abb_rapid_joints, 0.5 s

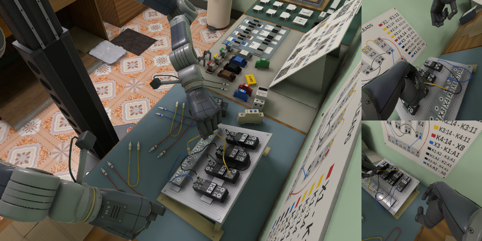R joints 53 56 -55 84 68 -77 5, 564 -236 201, -9 35 -93, 97 26 1, 10, tips 17 29 107, 18 64 108, 7 44 74, -10 40 66, -21 39 59. L joints 42 49 -88 96 24 -36 24, 563 15 139, 39 -22 -89, -70 56 -44, 0, tips 18 -39 107, 19 -50 108, 6 -44 66, -10 -40 59, -21 -40 54. Torso joints 614. Base. Camera 746 -315 734, -37 46 -80, 82 58 -5
T_ROB_R: MoveAbsJ [53.3,55.8,-55.4,84.1,68.2,-76.6,4.7], vmax, fine, tool0;
T_ROB_R: g_MoveTo 9.6;
T_ROB_R: Set_thumb [17.2,29.4,106.6];
T_ROB_R: Set_index [17.8,64.3,107.5];
T_ROB_R: Set_middle [6.5,43.6,74.0];
T_ROB_R: Set_ring [-9.9,40.3,66.0];
T_ROB_R: Set_little [-21.0,39.0,59.4];
T_ROB_L: MoveAbsJ [42.4,49.0,-88.1,96.2,24.1,-35.6,24.3], vmax, fine, tool0;
T_ROB_L: g_MoveTo 0.0;
T_ROB_L: Set_thumb [17.7,-39.1,107.0];
T_ROB_L: Set_index [19.2,-50.1,108.2];
T_ROB_L: Set_middle [6.3,-43.8,66.2];
T_ROB_L: Set_ring [-9.7,-39.9,59.4];
T_ROB_L: Set_little [-21.2,-39.8,53.6];
Set_torso [613.6];
Set_base [0.0,0.0,0.0];

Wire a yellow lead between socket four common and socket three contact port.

T_ROB_R: g_MoveTo 9.7;
T_ROB_R: Set_thumb [17.2,29.2,106.7];
T_ROB_R: Set_middle [6.4,43.7,73.5];
T_ROB_R: Set_ring [-10.0,40.3,65.5];
T_ROB_R: Set_little [-20.7,39.0,59.5];
T_ROB_L: MoveAbsJ [33.6,62.5,-79.1,91.3,56.5,-40.4,23.9], vmax, fine, tool0;
T_ROB_L: Set_thumb [17.3,-44.0,104.7];
T_ROB_L: Set_index [20.0,-44.8,104.9];
T_ROB_L: Set_middle [6.3,-44.8,64.2];
T_ROB_L: Set_ring [-10.6,-42.9,57.0];
T_ROB_L: Set_little [-21.2,-41.1,52.2];
Set_base [-0.1,0.0,0.0];
